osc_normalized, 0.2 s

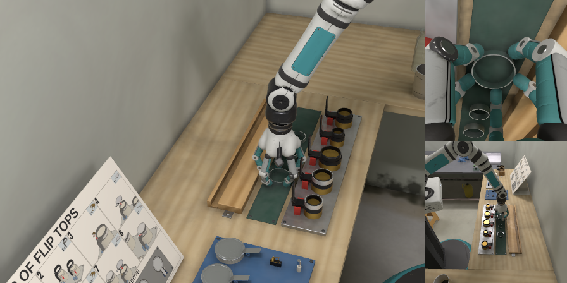R 586 -73 819, 1 -1 -100, 52 -85 1, 56, tips 0 -38 147, 36 -11 147, 19 26 145, -22 31 146, -37 -12 147. Camera 691 1138 1834, 4 -80 -60, -100 -2 -4

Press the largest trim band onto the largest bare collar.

[0.000, 0.000, 0.000, 0.000, 0.000, 0.000, 0.29, 0.000, -0.009, 0.001, -0.025, 0.003, 0.000, 0.007, 0.011, 0.002, 0.014, -0.019, 0.000, 0.000, 0.000, 0.000]
